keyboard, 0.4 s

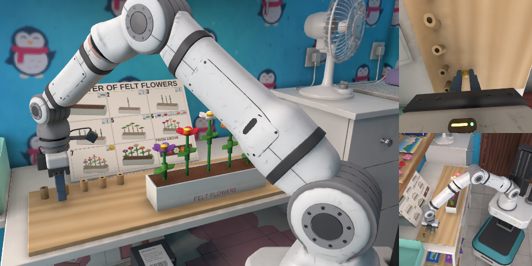R -344 413 752, 0 100 0, 44 0 -90, 16. Base. Camera 454, 0 31 95, 100 -1 0

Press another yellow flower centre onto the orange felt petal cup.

> d67 r40 w34 x16
